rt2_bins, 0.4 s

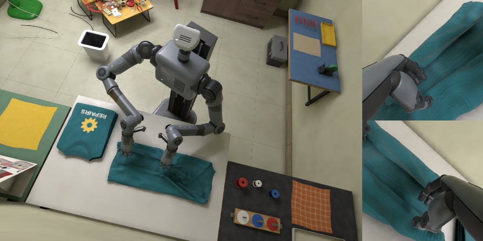R 554 5 58, -6 -2 -100, 91 41 -6, 37, tips 17 20 123, 26 73 124, 6 74 125, -15 73 121. L 485 220 58, -6 -1 -100, -96 -28 6, 37, tips 17 -20 123, 26 -73 125, 6 -73 125, -15 -73 121. Base. Camera 728 310 1324, -38 -12 -92, -56 82 13

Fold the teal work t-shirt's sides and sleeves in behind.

0 127 128 121 126 128 128 157 128 128 128 128 128 128 128 128 128 128 128 128 128 128 120 128 128 126 155 128 128 128 128 128 128 128 128 128 128 128 128 128 128 128
